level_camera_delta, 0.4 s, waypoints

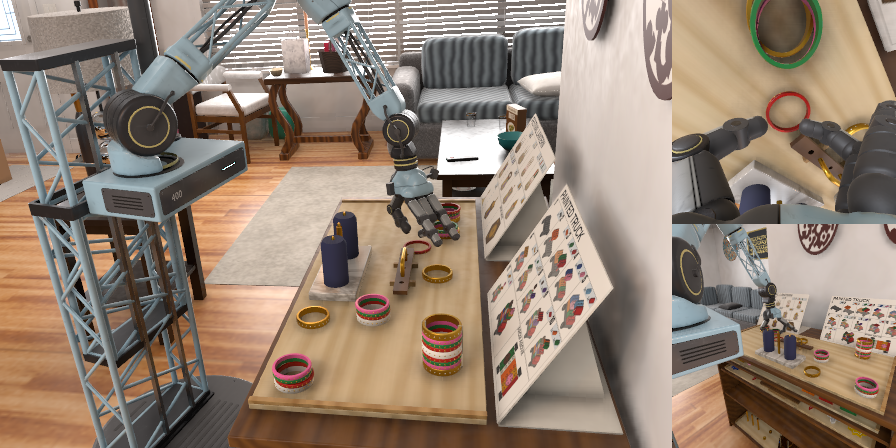R 155 674 1454, 8 99 -11, 54 -14 -83, 39, tips 0 -32 157, 30 121 161, 0 29 161, -30 125 157. Base. Camera 723, -3 40 92, 100 7 0

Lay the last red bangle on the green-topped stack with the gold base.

R490504510500500500483t500508500i500504497m500489500r500499500 B500500500
